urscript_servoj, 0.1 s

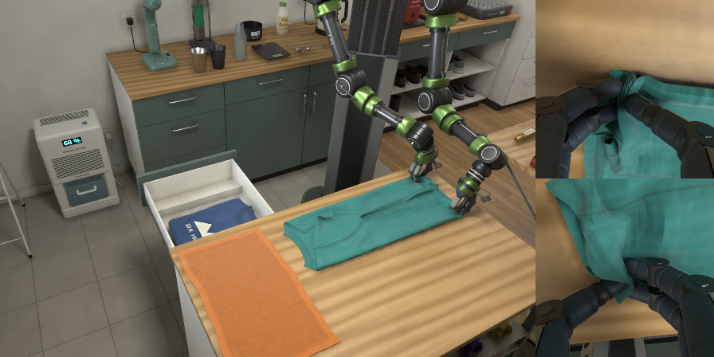R joints -58 24 58 38 -73 99, 318 270 816, 2 -3 -100, 65 -76 3, 0, tips 0 -6 141, 12 7 143, -12 8 144. L joints 34 8 81 40 -85 94, 485 409 818, 0 0 -100, 65 -76 1, 0, tips 0 7 141, 12 -11 145, -12 -9 144. Torso joints 712. Base. Camera 1818 -25 1901, -77 -17 -62, -23 97 2
servoj([-1.0090, 0.4201, 1.0124, 0.6614, -1.2738, 1.7249]) # right
rq_move(255) # right
set_thumb([0.000, -0.006, 0.141]) # right
set_index([0.012, 0.007, 0.143]) # right
set_middle([-0.012, 0.008, 0.144]) # right
servoj([0.5950, 0.1394, 1.4063, 0.7016, -1.4777, 1.6376]) # left
rq_move(255) # left
set_thumb([0.000, 0.007, 0.141]) # left
set_index([0.012, -0.011, 0.145]) # left
set_middle([-0.012, -0.009, 0.144]) # left
set_torso([0.712])
set_base([0.000, 0.000, 0.0000])

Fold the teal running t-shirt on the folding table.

servoj([-1.0073, 0.4207, 1.0083, 0.6612, -1.2741, 1.7230]) # right
set_thumb([0.000, 0.016, 0.128]) # right
set_index([0.012, -0.010, 0.135]) # right
set_middle([-0.012, -0.010, 0.134]) # right
servoj([0.5934, 0.1418, 1.3981, 0.7037, -1.4738, 1.6360]) # left
set_thumb([0.000, -0.014, 0.129]) # left
set_index([0.012, 0.011, 0.134]) # left
set_middle([-0.012, 0.010, 0.135]) # left
